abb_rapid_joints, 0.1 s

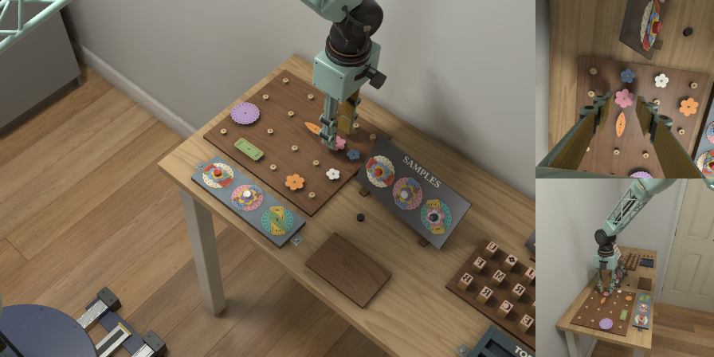R joints 25 59 79 0 42 66, 867 -387 66, -1 0 -100, -100 0 1, 48. Torso joints 207. Base. Camera 76 -903 1185, 43 40 -81, 67 -74 -1
MoveAbsJ [24.7,59.3,79.4,-0.5,41.9,65.8], vmax, fine, tool0;
g_MoveTo 48.0;
Set_torso [207.3];
Set_base [0.0,0.0,0.0];

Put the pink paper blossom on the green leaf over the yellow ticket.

MoveAbsJ [24.8,59.2,79.7,-0.2,41.3,65.6], vmax, fine, tool0;
Set_base [-0.1,0.0,0.0];
